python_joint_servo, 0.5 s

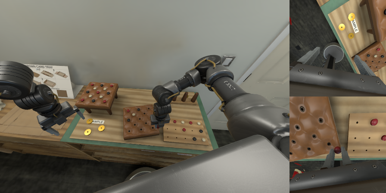R joints 84 26 -116 121 -67 -19 11, 386 -190 110, 0 0 -100, -15 -99 0, 22. L joints 112 40 -117 125 -70 7 21, 440 271 284, 0 0 -100, 48 -88 0, 110. Torso joints 903. Base. Head -16 49. Camera 126 -22 746, 63 -18 -75, -27 -96 0
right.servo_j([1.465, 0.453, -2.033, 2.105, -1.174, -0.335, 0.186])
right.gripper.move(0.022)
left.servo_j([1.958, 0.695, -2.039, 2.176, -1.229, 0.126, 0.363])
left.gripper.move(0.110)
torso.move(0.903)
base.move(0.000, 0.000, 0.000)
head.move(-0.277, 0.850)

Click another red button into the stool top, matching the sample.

right.servo_j([1.485, 0.142, -1.955, 1.896, -1.221, -0.206, 0.313])
right.gripper.move(0.000)
left.servo_j([1.960, 0.695, -2.038, 2.178, -1.230, 0.128, 0.365])
